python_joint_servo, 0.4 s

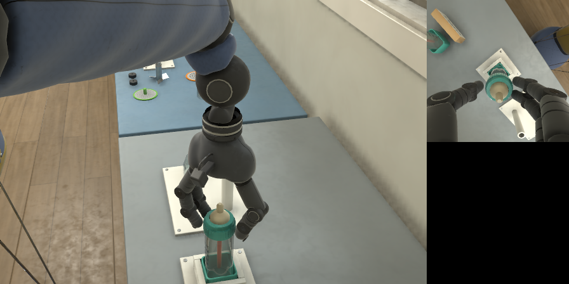R joints 135 48 -130 126 -71 20 22, 613 -302 154, 0 -1 -100, -75 66 0, 57, tips 0 -41 177, 15 39 178, -15 39 178. Torso joints 584. Camera 494 -882 699, 15 82 -55, 98 -18 0
arm.servo_j([2.350, 0.844, -2.263, 2.197, -1.238, 0.352, 0.383])
arm.gripper.move(0.057)
arm.move_thumb(0.000, -0.041, 0.177)
arm.move_index(0.015, 0.039, 0.178)
arm.move_middle(-0.015, 0.039, 0.178)
torso.move(0.584)

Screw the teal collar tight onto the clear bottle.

arm.servo_j([2.371, 0.829, -2.298, 2.197, -1.209, 0.356, -0.389])
torso.move(0.585)
